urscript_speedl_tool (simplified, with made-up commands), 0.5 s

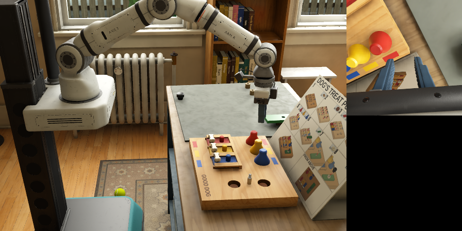R 313 633 1248, 5 100 -2, 33 0 94, 33. Base. Camera 751, 0 45 89, 100 0 0

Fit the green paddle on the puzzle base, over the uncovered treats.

speedl(in_tool([-0.067, 0.206, 0.020, -0.07, -0.24, -0.48]), a=5)
rq_move(98)
set_base([0.000, 0.000, 0.000])
